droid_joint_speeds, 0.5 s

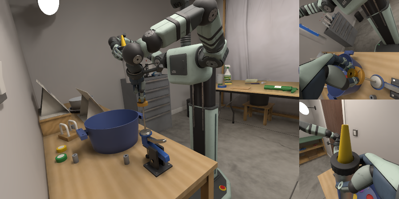R joints 165 62 33 114 17 -49 -13, 401 -150 483, -39 66 -64, 87 50 -1, 46, tips 13 9 104, 18 68 105, 3 68 106, -11 65 102. L joints 129 22 23 79 -5 -72 -111, 502 155 288, -1 0 -100, 50 87 0, 18, tips 13 -23 104, 20 -53 105, 5 -55 105, -8 -35 48. Torso joints 762. Base. Camera 808 672 433, -54 -81 -24, -82 57 -10

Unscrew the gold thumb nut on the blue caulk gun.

[0.00, 0.00, 0.00, 0.00, 0.00, 0.00, 0.00, 0.61, 0.000, 0.000, 0.000, 0.000, 0.000, 0.000, 0.000, 0.000, 0.000, 0.000, 0.000, 0.000, 0.43, 0.47, 0.16, 0.96, 0.63, 1.63, 1.37, 0.96, 0.000, 0.000, 0.000, 0.000, 0.000, 0.000, 0.000, 0.000, 0.000, 0.000, 0.000, 0.000, -0.001, 0.000, 0.000, 0.000]
